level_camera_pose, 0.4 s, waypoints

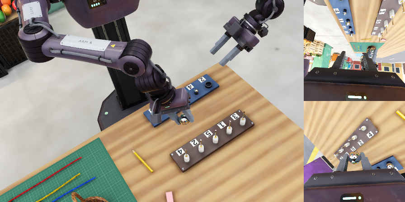R -18 790 519, 37 93 -5, -92 38 13, 34. L 110 716 702, -74 61 -29, 37 0 -93, 50. Camera 951, -12 79 60, 99 15 0
R496697380537593495408538513034 L527679425426561471537500407050

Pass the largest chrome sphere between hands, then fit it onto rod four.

R495700368533592478423540549000 L527679425427561471537500407050
